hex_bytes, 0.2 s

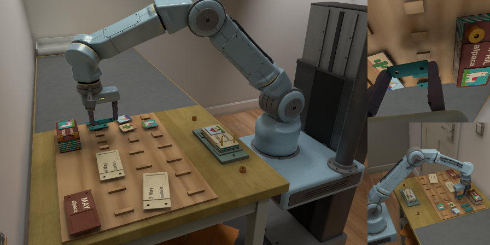R -263 399 807, -1 100 0, -88 -1 -47, 58. Camera 1247, 0 45 89, 100 1 0

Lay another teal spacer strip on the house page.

96E65373B81080D81440E
